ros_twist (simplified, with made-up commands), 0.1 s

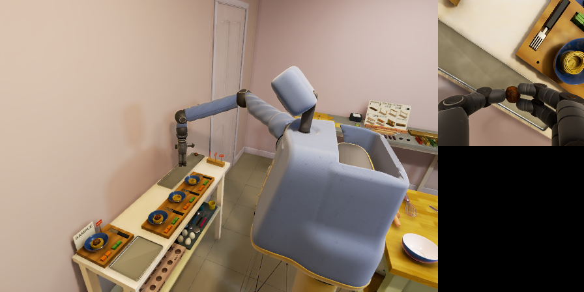R 803 -449 89, 0 0 -100, -47 88 0, 18, tips 0 -20 158, 15 20 160, -15 20 160. Base. Camera 75 838 994, 30 -84 -46, -93 -36 5

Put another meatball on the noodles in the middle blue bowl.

twist: {linear: {x: -0.103, y: 0.254, z: 0.009}, angular: {x: 0.00, y: 0.00, z: 0.00}}
gripper: {position: 0.003}
thumb: {thumb_x: 0.000, thumb_y: 0.000, thumb_z: 0.000}
index: {index_x: 0.000, index_y: -0.018, index_z: -0.001}
middle: {middle_x: 0.000, middle_y: 0.000, middle_z: 0.000}
cmd_vel: {linear: {x: 0.000, y: 0.000}, angular: {z: 0.00}}
